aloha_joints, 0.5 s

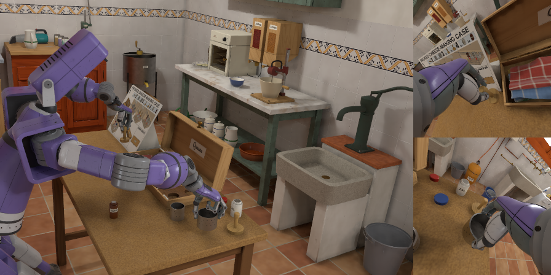R joints 128 65 -118 104 53 -54 72, 562 -338 84, 1 0 -100, 96 -29 1, 66, tips 15 6 125, 24 87 125, 6 87 125, -10 42 56. L joints 119 80 -90 112 58 -71 61, 513 397 167, 0 0 -100, -91 -41 0, 13, tips 16 -32 124, 22 -60 125, 4 -58 125, -13 -54 122. Torso joints 413. Base. Camera -147 -1449 877, 49 80 -35, 87 -49 8
[2.074, 1.395, -1.572, 1.953, 1.021, -1.247, 1.072, 0.13, 0.016, -0.032, 0.124, 0.022, -0.060, 0.125, 0.004, -0.058, 0.125, -0.013, -0.054, 0.122, 2.239, 1.140, -2.056, 1.814, 0.917, -0.942, 1.264, 0.69, 0.015, 0.006, 0.125, 0.024, 0.087, 0.125, 0.006, 0.087, 0.125, -0.010, 0.042, 0.056, 0.413, 0.000, 0.000, 0.000]

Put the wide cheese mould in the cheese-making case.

[2.078, 1.396, -1.569, 1.955, 1.023, -1.251, 1.070, 0.00, 0.017, -0.050, 0.118, 0.020, -0.048, 0.120, 0.004, -0.051, 0.122, -0.013, -0.054, 0.122, 2.306, 0.981, -2.020, 1.843, 1.008, -0.999, 1.237, 0.54, 0.016, 0.029, 0.123, 0.023, 0.074, 0.125, 0.006, 0.077, 0.124, -0.010, 0.043, 0.056, 0.411, 0.000, 0.000, 0.000]
